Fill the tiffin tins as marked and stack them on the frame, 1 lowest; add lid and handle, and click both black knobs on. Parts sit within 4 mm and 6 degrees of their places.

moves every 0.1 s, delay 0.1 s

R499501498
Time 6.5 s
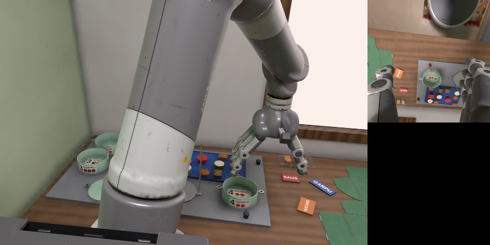C527 R560617414500600500400500510152t500408676i530590678m500590678r470590678e504499343

Ri500503499r500503499
R500500499i500513494r500513494
Ri500520490r500520490
Ri500528482r500528482
Ri500522485r500522485
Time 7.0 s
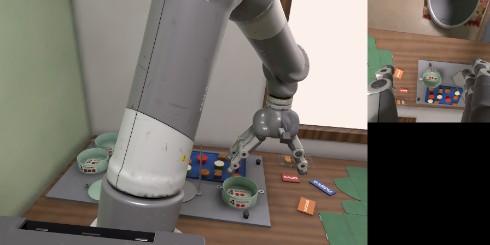C527 R560617414499600500400500510152t500407676i530613666m500590678r470613666e505499343

Ri500515489r500515489
R498500498i500508494r500508494
hold
Rt500501500m500499500
Rt500509500m500491500
R499499499t500512500m500488500
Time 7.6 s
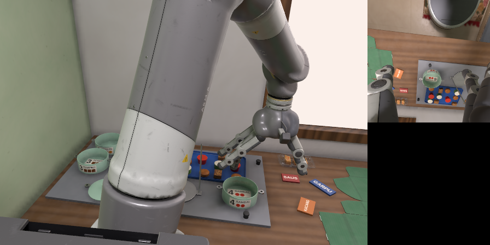C527 R560617414500600500400500510149t500412677i530625657m500585679r470625657e504499343

Rt500511500m500489500
Rt500509499m500490499
Rt500508499m500489499
Rt500507500m500489500
Rt500507500m500488500
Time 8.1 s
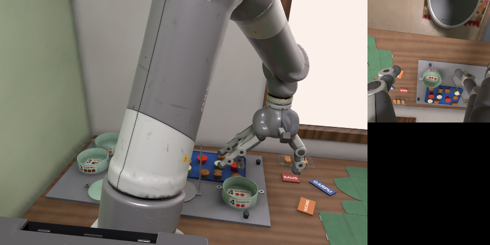C527 R560616414500600500400500510121t500425676i530625657m500569678r470625657e504499343

Rt500507500m500488500
R498500498t500508500m500488500
R497501497t500508500m500488500
Rt500508500m500488500
Rt500509500m500488500
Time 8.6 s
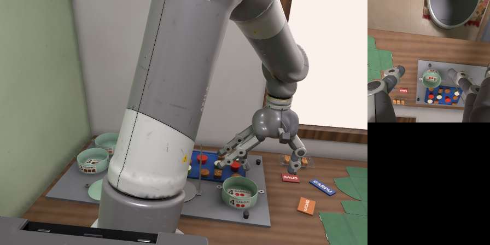C527 R559617413500600500400500510090t500436676i530625657m500549678r470625657e504499342

Rt500509500m500488500
Rt500510500m500488500
Rt500510500m500495500
Rt500510500m500495500
Rt500511500
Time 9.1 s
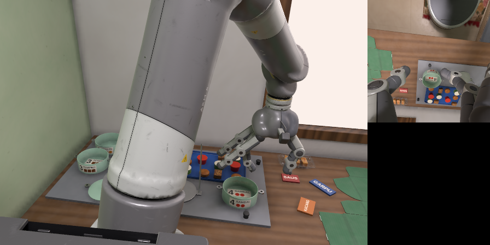C527 R559617414500600500400500510066t500449676i530625657m500538678r470625657e504499342

Rt500511500 B500500504
R499500498t500512500 B500500512
Rt500506499i500498501m500489498r500498501 B500500522
R497500499t500502499i500499500m500499500r500499500 B500500532
Rt500503499i500501499m500501500r500501499 B500500541
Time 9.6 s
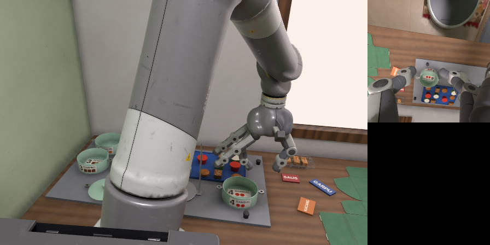C527 R552617419499600500400499502049t500459676i530623658m500531677r470623658e501498343

R492499499t500503500i500502499r500502499 B500500549
B501500556
B502500562
R499501499 B501500568
B501500572
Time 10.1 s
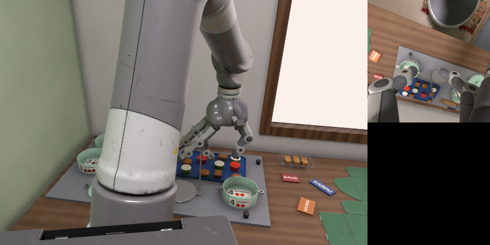C527 R525617431500600500402500481049t500462676i530625657m500535678r470625657e491498346

R497500498 B501500576
B500500578
B500500579
B500500579
B500500577
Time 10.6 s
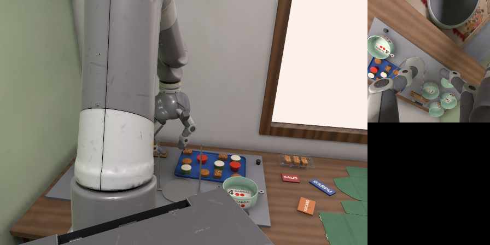C527 R480617438500600500413500450049t500462676i530625657m500535678r470625657e477498346

B500500574
B500500569
B500500564
B500500557
B499500549
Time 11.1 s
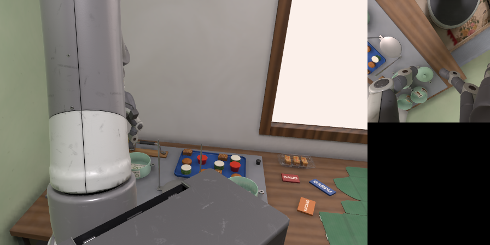C527 R449617434500600500427500432049t500462676i530625657m500535678r470625657e465498344

B499500541
R499500497 B499500532
B499500523
B500500515
R500500498 B503500506
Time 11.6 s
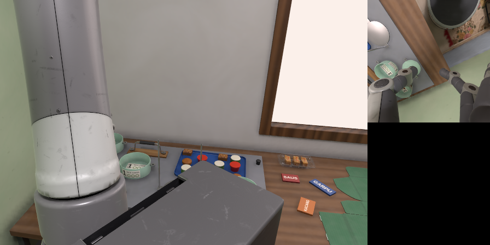C527 R435617428500600500435500424049t500462676i530625657m500535678r470625657e461498341

B511500501
B524500499
B538500500
B549500500
B556500500
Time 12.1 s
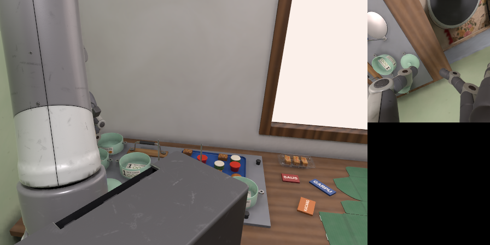C527 R423616437500600500435500424049t500462676i530625657m500535678r470625657e449498352

B557500500
B554500500
B546500500
B536500500
B522500500
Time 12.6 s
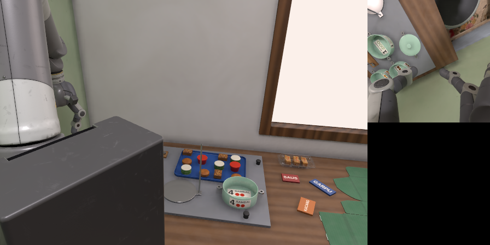C527 R401617457500600500435500424049t500462676i530625657m500535678r470625657e429498369

B508500499
R501501498 B500500492
B499500481
B499500470
R499501499 B500500459
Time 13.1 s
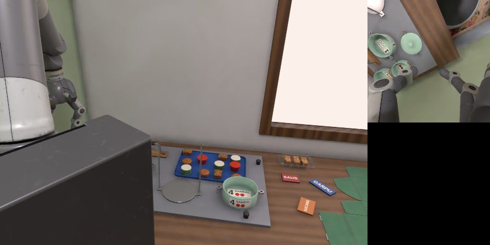C527 R409617460500600500430500428049t500462676i530625657m500535678r470625657e429498371

B500500449
R500500498 B500500441
B500500435
B500500429
B500500425
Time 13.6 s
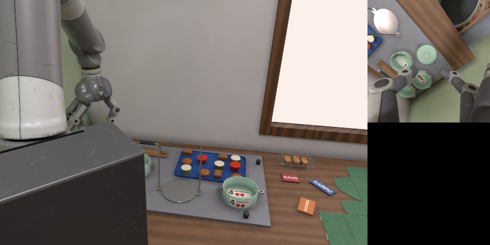C527 R439617466500600500416500445049t500462676i530625657m500535678r470625657e439498374

B500500423
R499500498 B500500424
B500500426
B500500429
B500500434
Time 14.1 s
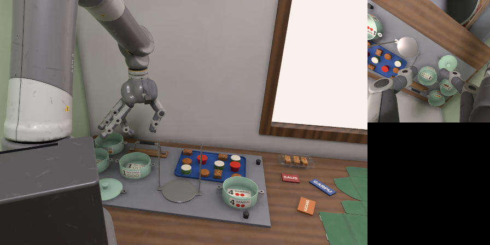C527 R478616462501600500404501473049t500462676i530625657m500535678r470625657e453499377

B499500438
B499500446
B499500458
R497500500 B500500470
B501500481
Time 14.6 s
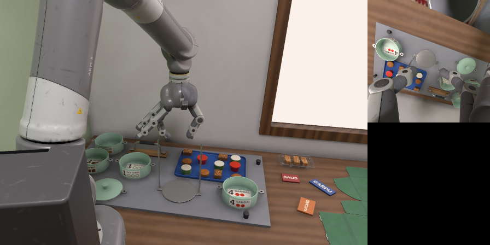C527 R502617455500600500401500490049t500462676i530625657m500535678r470625657e462499375

B501500492
R497500499
hold
hold
hold
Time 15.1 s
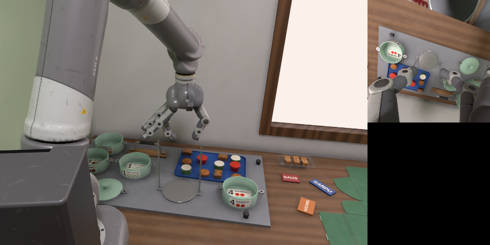C527 R503617455500600500400500490049t500462676i530625657m500535678r470625657e463499375

hold
hold
hold
R500502499
R500509499e503512509
R500517498e503521509
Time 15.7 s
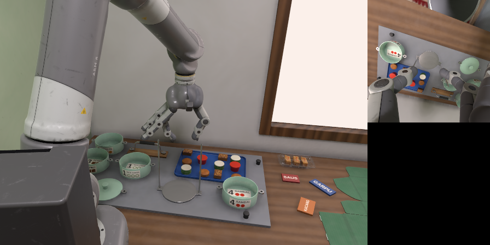C527 R502618455500600500400500490049t500462676i530625657m500535678r470625657e463500375

R500523498e503525509
R500525499e504525510
R500524499e504525510
R500520499e503524508
R500512499e501520506
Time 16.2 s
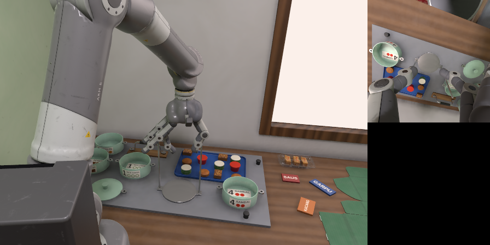C527 R502631455500600500400500490049t500462676i530625657m500535678r470625657e463512376

hold
hold
hold
hold
R500501498
R499500504500502500500t500501500m500499500
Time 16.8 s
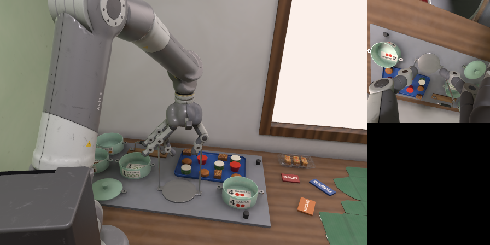C527 R502632455500600500400500490049t500462676i530625657m500535678r470625657e463514375

R496499517500505500500
R493501532500508500500
R492504544500511500500
R496509551500513500500
R504517552501514500500
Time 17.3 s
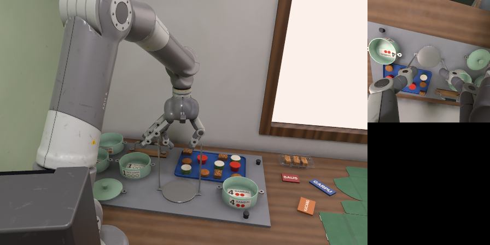C527 R499632471500600499400500505048t500463676i530625657m500534678r470625657e465520389

R511527549501514500500
R514536543501514500500
R513543537501514499500
R511548532501515499500
R508550528502514499500
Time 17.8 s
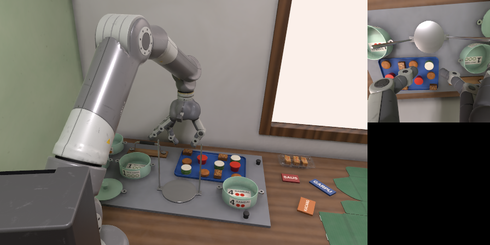C527 R505653498500600498406500535048t500463676i530625657m500534678r470625657e471540413

R507549524502513499500
R506544519502510500500
R504536512501506500500
R503525506
hold
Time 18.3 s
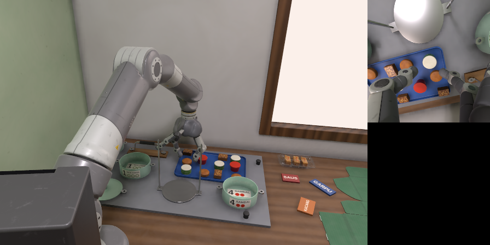C527 R507674508500600498413500549048t500463676i530625657m500534678r470625657e474557425

R501502499
hold
R500501498501500500500
hold
hold
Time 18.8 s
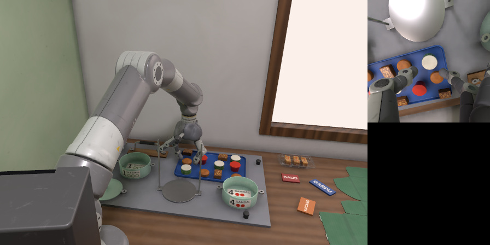C527 R507674508500600500413500549048t500463676i530625657m500534678r470625657e474557425

hold
hold
R501500499
hold
R501501498
hold
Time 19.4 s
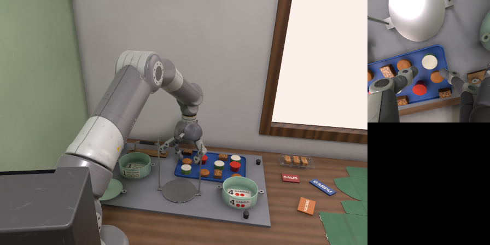C527 R507674508500600500413500549048t500463676i530625657m500534678r470625657e475557425

hold
R498513499
R497525499
R498526499
R499517499
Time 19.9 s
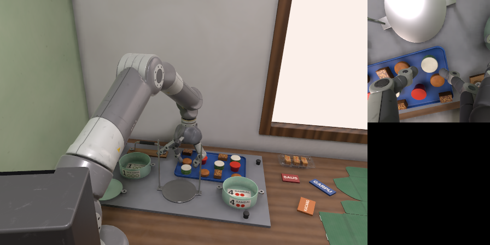C527 R507681508500600500413500549048t500463676i530625657m500534678r470625657e475561427

R499508498
hold
R500500499
Rt500504500m500496500
Rt500512500m500488500
Rt500512500
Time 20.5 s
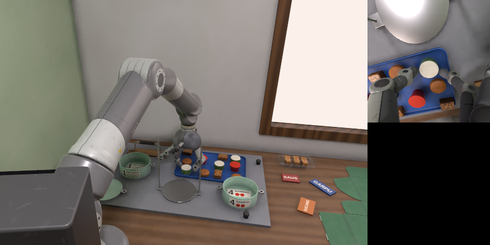C527 R507684508500600500413500549041t500466676i530625657m500531678r470625657e475562428

Rt500501500i500499501m500499500r500499501
Rt500502499m500498499
Rt500502499i500498502m500497499r500498502
hold
Rt500503500
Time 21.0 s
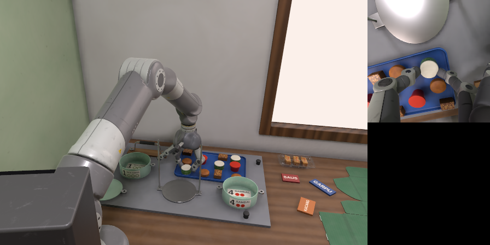C527 R507684508500600500413500549033t500471676i530623658m500527678r470623658e475562427

hold
hold
R500490498
R498480499
R489476499499503501500
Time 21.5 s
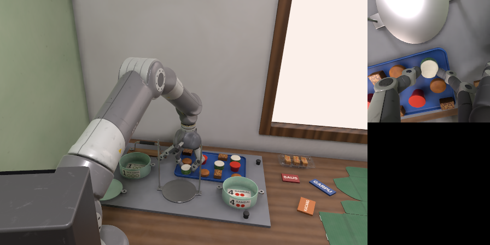C527 R507681508500600500413500549033t500471676i530623659m500527678r470623659e475559426

R477480499496507502500
R462485500494512504500
R451490500492515506500
R446492500492517507500
R444494500492517508500
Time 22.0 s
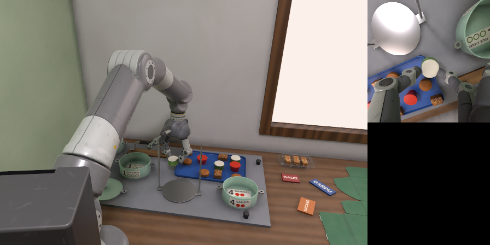C527 R485672508491599490427500568033t500471676i530623659m500527678r470623659e466557428

R444493499493517509500
R445493499493517509500e484512510
R448494499494516509500e485511509
R453496499495515508500
R464499498497512507500
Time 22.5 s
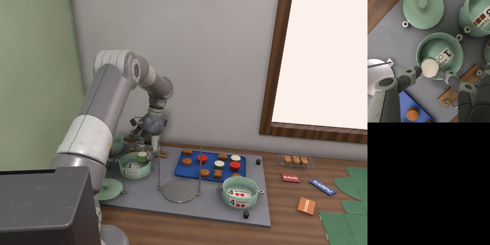C527 R455668507472595484452501588033t500471676i530623659m500527678r470623659e457557429

R475501499498508505500
R488502499
R496502499500501502500
hold
hold
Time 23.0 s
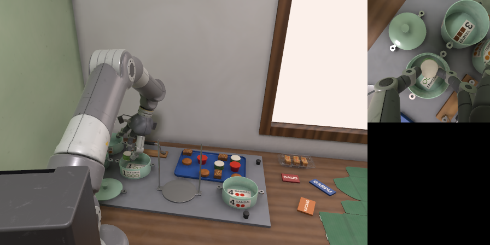C527 R448669507466593484459500591033t500471676i530623659m500527678r470623659e457557429

hold
R500500498
hold
hold
hold
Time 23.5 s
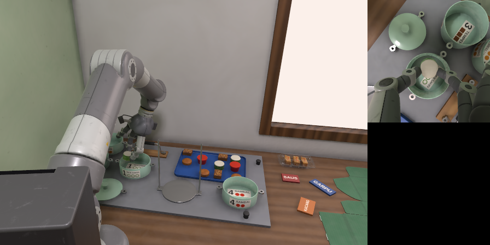C527 R448669507465593484459500591033t500471676i530623659m500527678r470623659e457557429

hold
R500517495
R499532493
R499535495
R500526497i500499500r500499500
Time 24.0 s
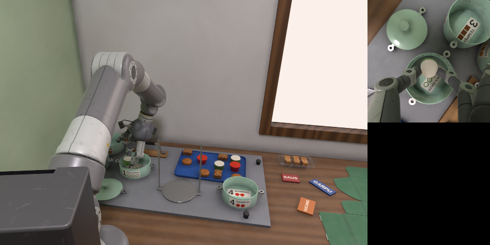C527 R448679506465592484458500591033t500471676i530623659m500527678r470623659e457562432

R500514497t500500499i500500499m500499500r500500499
Rt500496500i500502498m500503500r500502498
R500499499t500494500m500506500
Rt500494500i500503498r500503498
Rt500495500m500504500
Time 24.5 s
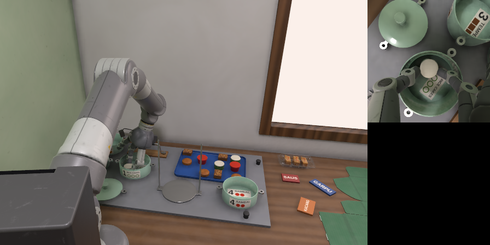C527 R448683506466593484458500591042t500467676i530625657m500532678r470625657e458563432

Rt500496500m500501500
hold
hold
hold
R501486498t500496500m500503500
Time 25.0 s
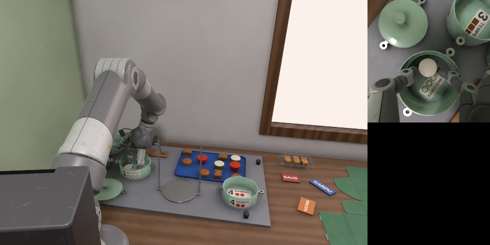C527 R448683506466593484459500591045t500464676i530625657m500532678r470625657e458563432

R505472499501501499500
R518471499502506498500t500499500
R532480500502512496500
R547486502502517495500
R554489502502521494500t500501500
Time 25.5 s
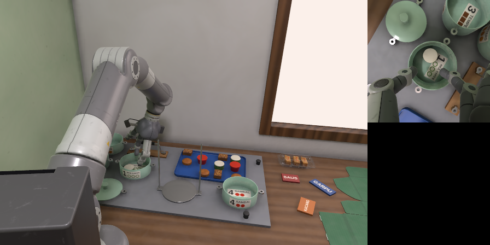C527 R465670507470595494478499598050t500462676i530625657m500535678r470625657e461554427

R560492502502522493500t500501500m500499500
R560494503502521493500
R560497504502522493500e508512505
R559499504501522492500
R559500504500521492500
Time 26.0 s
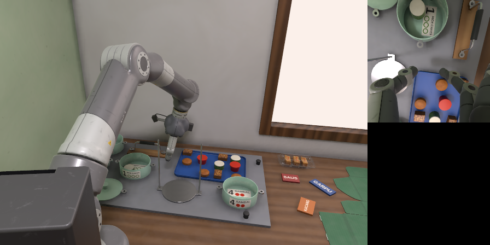C527 R498667511483598507520497598049t500463676i530625657m500535678r470625657e466554425

R560502503500521492500
R560504503499522492500
R558506504499521492500
R556508504498520493500
R551510503498518494500
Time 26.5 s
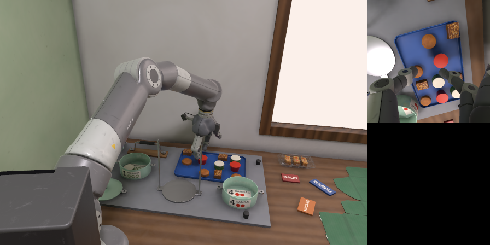C527 R528669514498600507554495584049t500463676i530625657m500535678r470625657e475567430

R539512502498514495500
R525512501499510496500
R512508499
hold
hold
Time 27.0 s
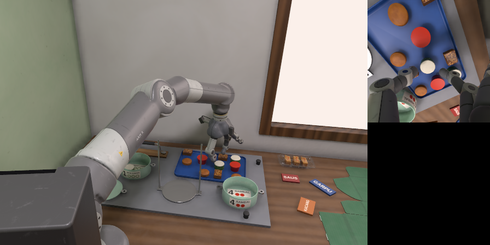C527 R541674516504600505566493575049t500463676i530625657m500535678r470625657e481579432

hold
hold
hold
R499514498
R499526499
R499527499
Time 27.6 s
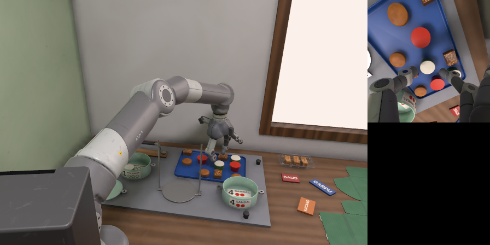C527 R540680516504600505566493575049t500463676i530625657m500535678r470625657e481582433

R499518498
R499508497
hold
R500501498
Rt500504500m500495500
